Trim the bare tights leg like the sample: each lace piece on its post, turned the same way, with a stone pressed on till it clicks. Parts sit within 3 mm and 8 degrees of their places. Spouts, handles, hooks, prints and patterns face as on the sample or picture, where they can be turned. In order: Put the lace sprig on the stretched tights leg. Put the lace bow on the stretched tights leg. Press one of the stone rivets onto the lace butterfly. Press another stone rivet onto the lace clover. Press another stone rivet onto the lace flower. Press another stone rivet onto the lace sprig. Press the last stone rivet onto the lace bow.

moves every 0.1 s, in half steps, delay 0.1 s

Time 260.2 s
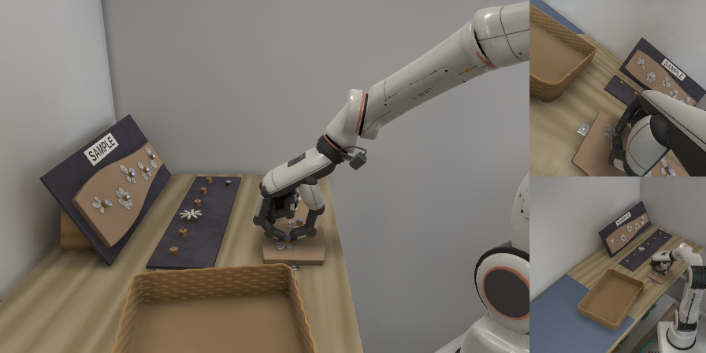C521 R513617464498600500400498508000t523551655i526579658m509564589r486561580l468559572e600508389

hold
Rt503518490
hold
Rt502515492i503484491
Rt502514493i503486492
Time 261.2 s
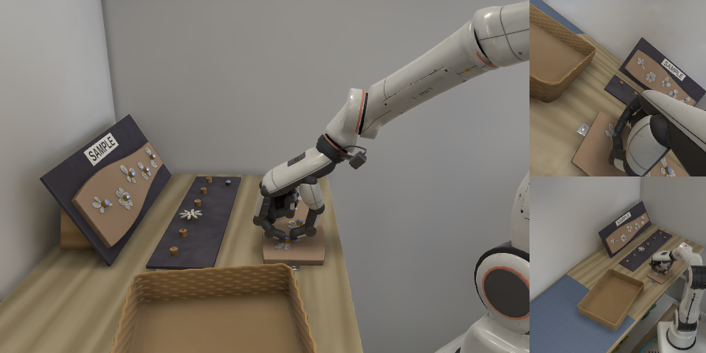C521 R513617464498600500400498508000t522551655i526579658m509564589r486561580l468559572e600508389

R502496501t500509495i502490494
R502494501t500508496i502491495
R502490501
R500486500t501507496i502492495
R500484500
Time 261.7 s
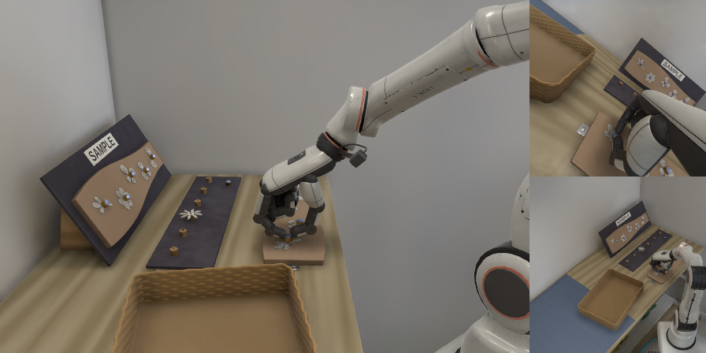C521 R514615464498600500400498508000t521551655i526579657m509564589r486561580l468559572e600508389

R498488499i501493496
R500492497t501507497
hold
R500498500t501506497
Rt502505498i501495497
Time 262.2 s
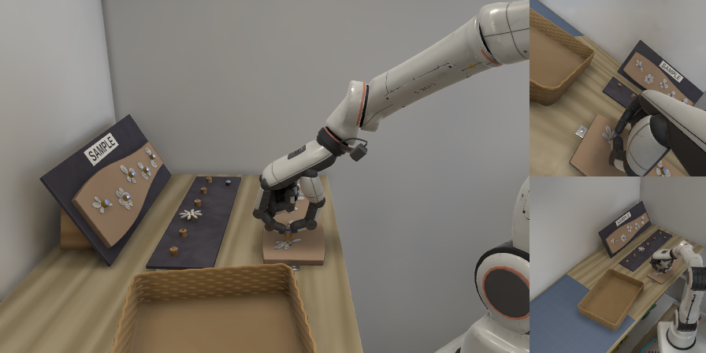C521 R514613464498600500400498508000t522551655i526579657m509564589r486561580l468559572e601508388

Rt502503499i501497498m500500501r500499500l501500501
Rm500499503r500499502l501499502
R499500502500502500500m500499504r500499503l501499503
R497500508500506500500r500499503
R495500513500510500500
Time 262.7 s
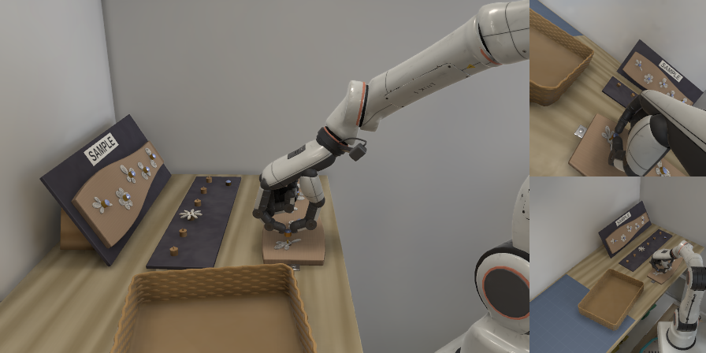C521 R513613464498600500400498509000t522550655i527579657m509563593r486560582l469558575e601508388

R492500519500514500500
R490502525500520500500m500500502r500499501l501499501
R488502529500522500500
R488500531502522501500t501504498i500496498m500500501
R488500529502522501500t501505498m500500499r500501499l500501499
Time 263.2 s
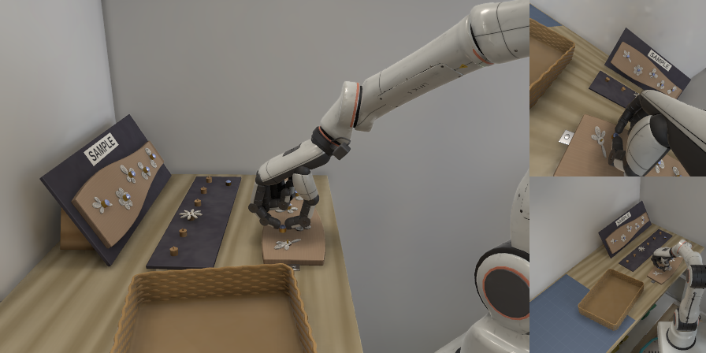C521 R511614471498600500403498525000t522550655i527579657m509563595r486559584l470557576e599508390

R490502523502518501500i501495498m500500497r499501497l500501498
R492504517503512500500t500506497m500501496l500501498
R497510510503508500500t501504498i501496498r500501497l500501498
R498516506503506500500r500501499l501501499
R499516502m500500501l501500500
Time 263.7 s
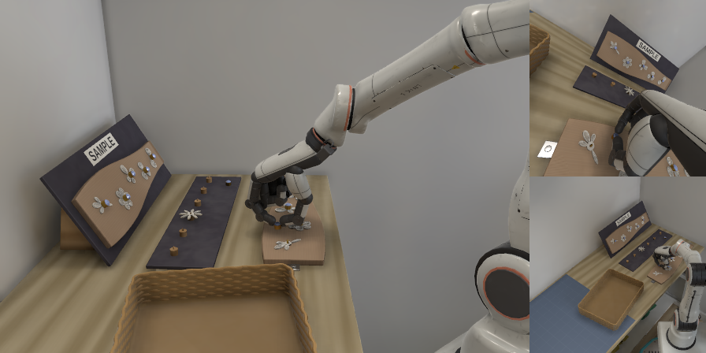C521 R509615476498600500407498538000t522551655i527579657m509564591r486560581l469559573e598507393

R501512498500500500500t500503499i500498499m500500501
R501506498t500501500i500499500m500499500l499500500
Rt500499500i500501500m500500499
Rt500498500i500502500
Rt500497500i500503500l501500500
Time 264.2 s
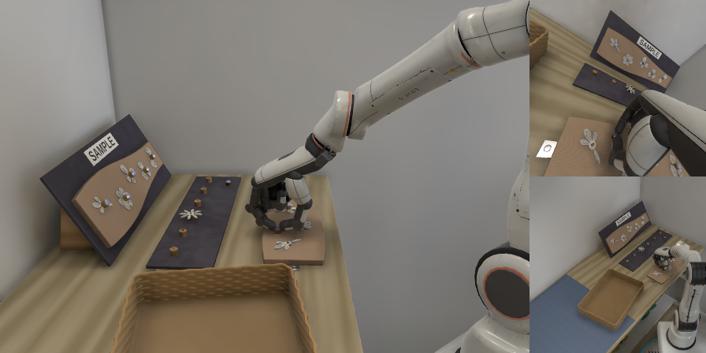C521 R509618476498600501408498538000t522550655i526579657m509563591r486561581l468559573e597507394

Ri500503500m500500501r500499501l501500501
Rt501501500i499503500m500499507r500499502l500500503
Rt502502500m500498510r500496505l501497507
Rt502499500i499504500m500499510r500496506l501498504
Rt501496500i499505499m499500507r500499508l502497505
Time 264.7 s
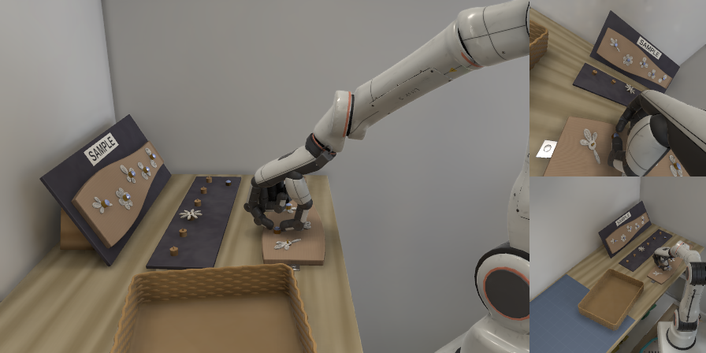C521 R509618476498600501408498538002t523549655i525584657m509562599r486557585l469557578e597507394

Rm499500503r500500506l502498504
Rm500500503r500501505
Rm500500502l500500502
Rl500501502
R501496498r500500501
R501492498
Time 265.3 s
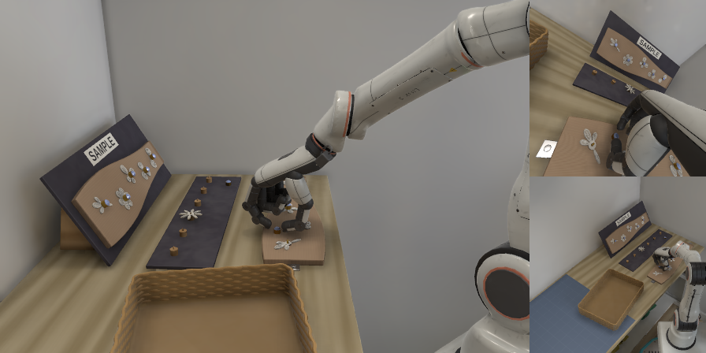C521 R509618476498600501408498538009t524545655i525589657m509562605r486557593l470555584e597507394

R500486500
R498482499500502500500
R500482497500506500500t501499500i500501500
R501486496500510500500
R502490494500514500500
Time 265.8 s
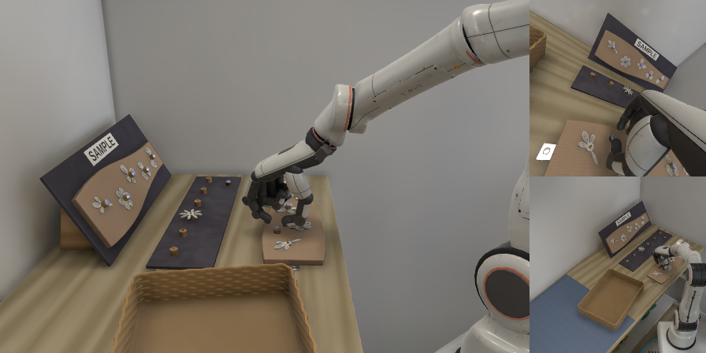C521 R509614476498600501408498540009t524545655i525589657m509562605r486557594l470555585e598507392

R502490494500516500500t500499500
R502490494500518500500
R502490497500516500500
R502494497501512498500
R501496496501508498500
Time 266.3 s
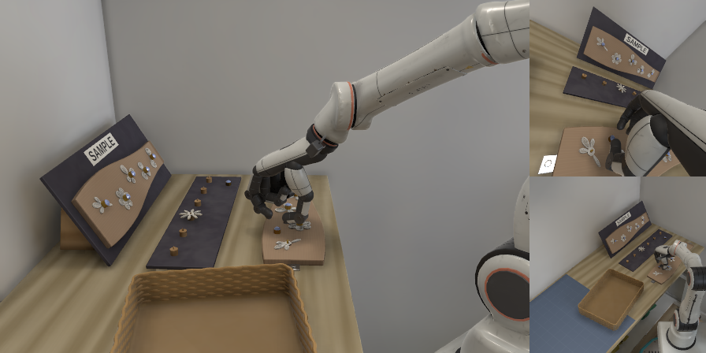C521 R510612475498600501415498553011t525544655i525590657m509562605r486557594l470555585e602508388

hold
R501498498500502500500
hold
hold
R500500497t500502500i500498500
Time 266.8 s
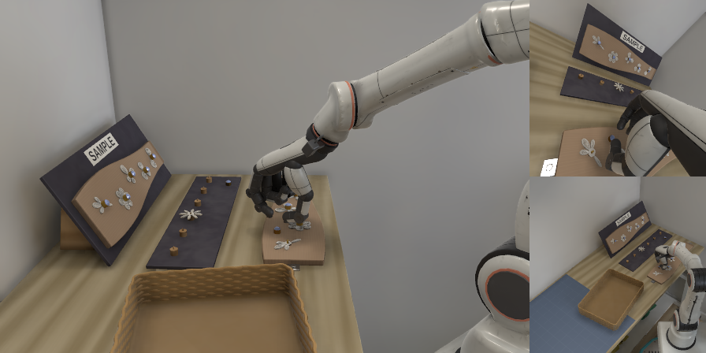C521 R510611475498600501418498557011t525544655i525590657m509562605r486557594l470555585e603508387

R501500493500502500500i500499500
R500502487500506500500t500502499i500498499m500500497r500501497l500500498
R499502482500510500500t500499500i500499500m500500501r500501500l501500500
R499504476501514498500t500501499i500498499m500500499r500500499l501500499
R501506470501518498500m500500498r500500498l501501498
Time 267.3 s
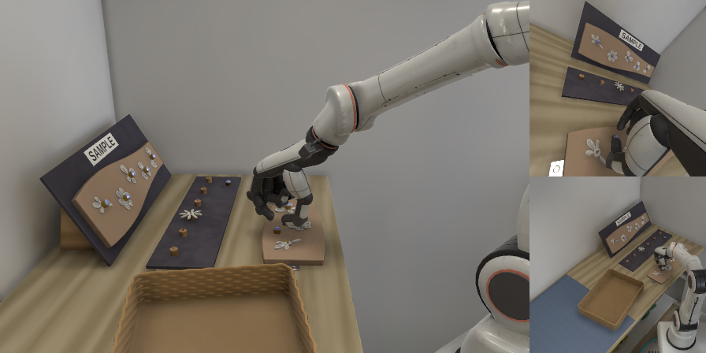C521 R510612472498600501421498561008t525545654i525588656m509562604r486558593l470555584e604508386

R500506464500520500500t500501500i500498500m500500501r500500501l500500501
R500506462500520500500i500499500m500500501r500500501l500500501
R500506464500518500500t500501500i500499500m500500499r500500499l500500499
R499506469500518500500t500500501m500501501r500500501l500500501
R499504479500514500500t500501500i500498500m500500499r500500499l500500499
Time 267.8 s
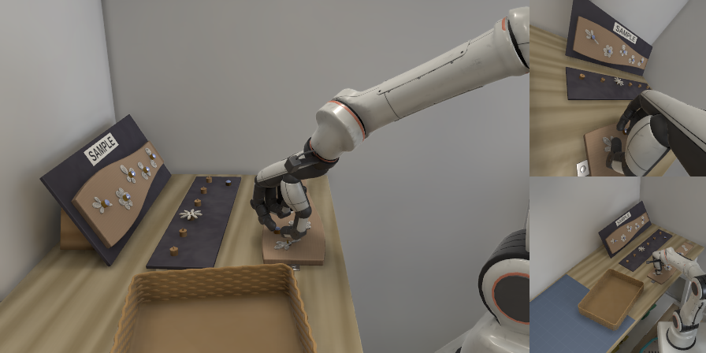C521 R510614463498600502433498574006t525546654i525586656m509561603r486557592l470556583e611509382

R500506484500510500500i500499500m500500502r500500502l500500502
R499512489500506500500t500502500i500499500m500500501r499500500l501500500
R499520492500504500500t500501500m500500502r500500501l501500501
R501522496
R501518498
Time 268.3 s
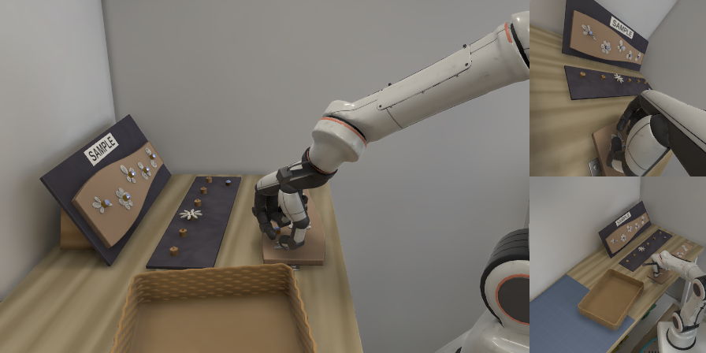C521 R510617459498600502439497579005t525548654i525586656m509561605r486557593l470556584e613509383

R500510500500498500500
R500504500500496500500
R501502498500494500500
R501500498500490500500
R502500497500486500500
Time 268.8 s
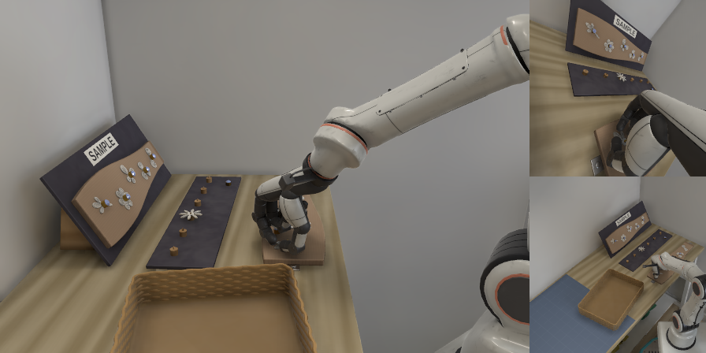C521 R510619459498600502436497577004t525548654i525586656m509561605r486557593l470556584e612509384

R502500497500484500500
R502500497500484500500t499499501
R502500497500484500500
R502500497500484500500
R504500498500482500500
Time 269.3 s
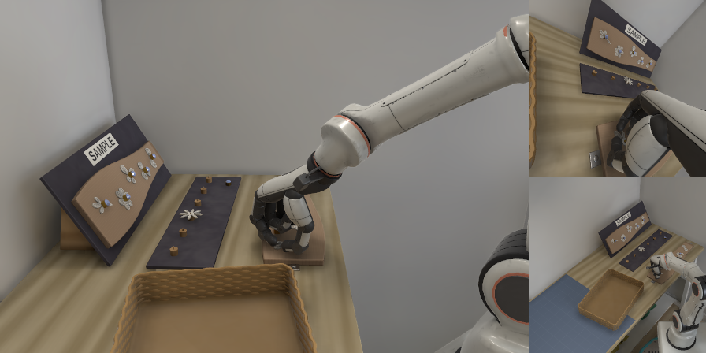C521 R510619459499600502425498567004t524548654i525586656m509561605r486557593l470556584e612509382

R502500497499482502500
R502500497499484502500
R502502497498484499500
R504502498500484500500
R503500500500486500500t500498501
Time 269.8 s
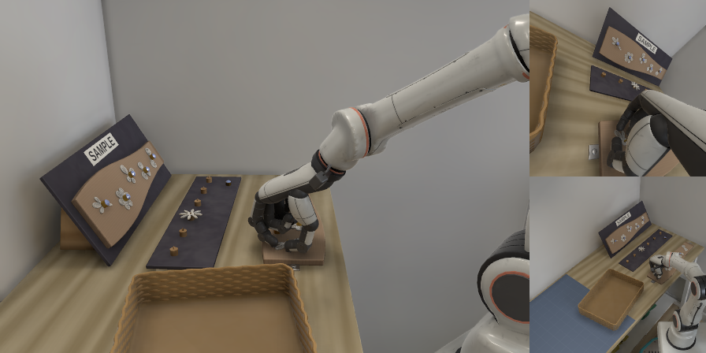C521 R511619458498600501416498554004t524548654i525586656m509561605r486557593l470556584e611509381

R501500498500488500500
R500500497500492500500
R501502498500496500500t501499501
hold
hold
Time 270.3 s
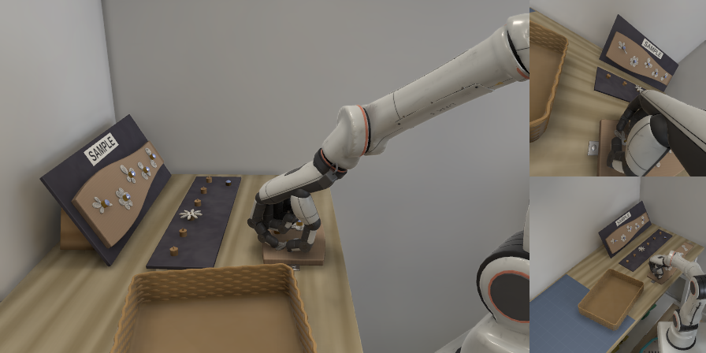C521 R511619458498600502412498547005t524548655i525586656m509561605r486557593l470556584e610509381

hold
Rt500504500
Ri500501500
Rt500504500
Rt500499500i500499500
Ri500497499m500501497r500500497l500500498
Rt500499500m500500496r500500496l500500497
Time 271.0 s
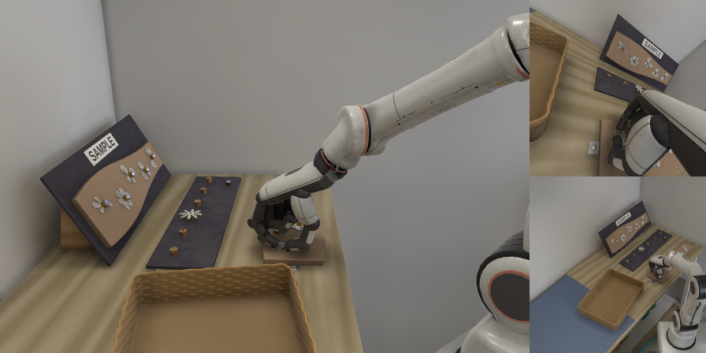C521 R511619458498600501412498547001t524551654i525587657m509561605r486557593l470556584e610509381

Rm500500496r500500496l500500496
Rm500500496r499501497l500501497
hold
Rr500501498
Rl501500499
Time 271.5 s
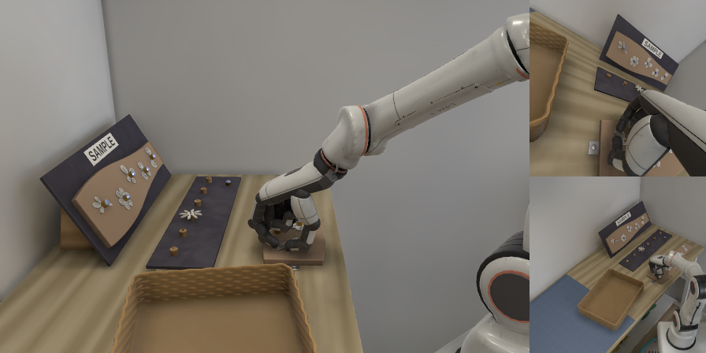C521 R511619458498600501412498547002t524551654i525585656m509562599r486558588l469557580e610509381

Ri500499500r500500499l501500500
Rt500499500i500499500m500500503r500499503l501500502
R500496500t500498501i500501501m500499505r500500503l500500502
R500492500t500497501r500500503l500500502
R499484502m499500503r500500503l500500502
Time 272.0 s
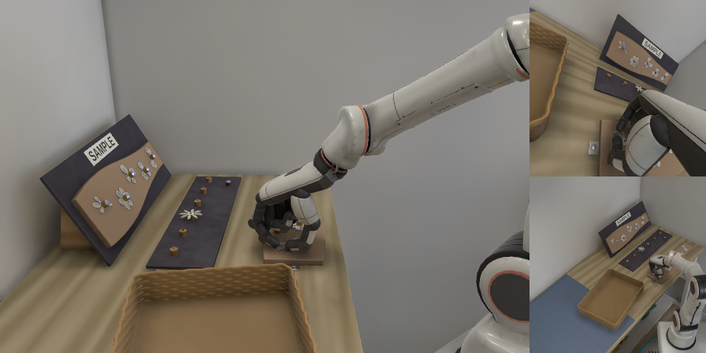C521 R511619458498600501412498547002t524550654i525585656m509561601r486558590l470557581e610509381

R498478506m499501503l500500502
R499476517t500497500i499502500r500500502l500500502
R499484530r500499502l500499501
R497492543500502500500l501499501
R496496553l501499501
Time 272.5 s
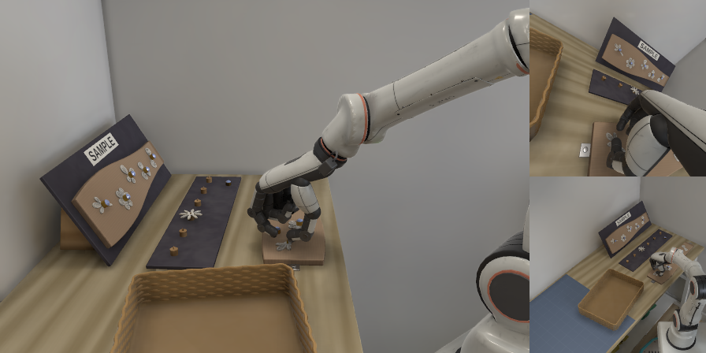C521 R511614462498600502412497547007t524546655i525587657m509562606r486557593l469556584e609509381

R496494553500502500500
R498494544500504500500
R500496533
R500498520
R499498512
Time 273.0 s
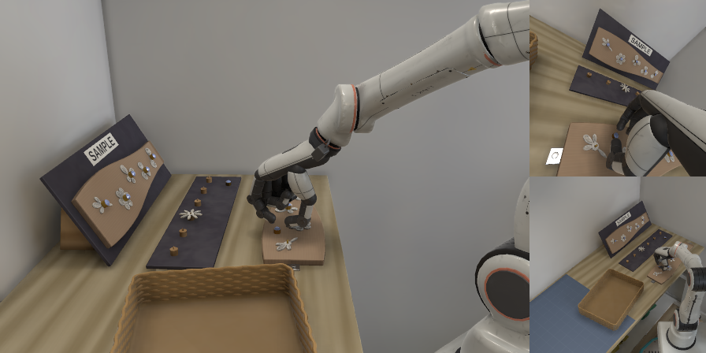C521 R511613474498600500413498549009t524545655i525588657m509562606r486557594l470555585e602508388

Ri501500500
hold
hold
Ri499500499
Rt500503500i499498499
